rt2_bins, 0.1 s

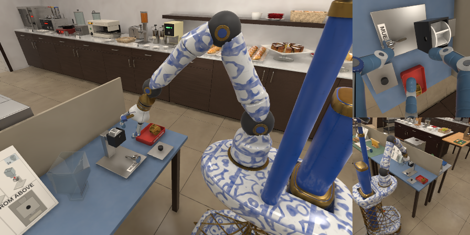R 546 171 236, 44 14 -88, 78 -55 30, 59, tips 0 -38 147, 33 19 147, -32 19 146. Base. Camera -39 641 761, 49 -69 -54, -81 -58 0

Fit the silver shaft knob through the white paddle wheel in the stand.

0 124 127 119 132 114 124 147 128 128 128 128 128 128 128 128 128 128 128 128
